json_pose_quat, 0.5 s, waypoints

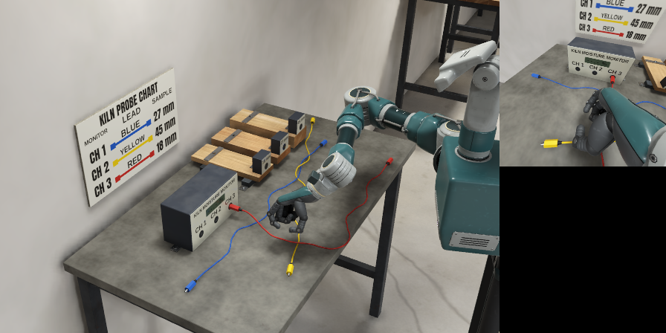R 482 -14 914, 13 49 -86, 93 -37 -7, 15, tips 17 26 106, 17 68 108, 6 44 74, -10 40 66, -22 39 59. Base. Camera 323 1282 1957, 16 -83 -54, -98 -19 -1
{"arm": {"position": [0.482, -0.014, 0.914], "rotation": [0.174, -0.803, -0.535, -0.195], "gripper": 0.015, "thumb": [0.017, 0.026, 0.106], "index": [0.017, 0.068, 0.108], "middle": [0.006, 0.044, 0.074], "ring": [-0.010, 0.040, 0.066], "little": [-0.022, 0.039, 0.059]}, "base": [0.000, 0.000, 0.000]}

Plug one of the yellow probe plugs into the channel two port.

{"arm": {"position": [0.456, 0.027, 0.874], "rotation": [0.157, -0.697, -0.684, -0.149], "index": [0.017, 0.067, 0.108], "little": [-0.021, 0.039, 0.059]}}
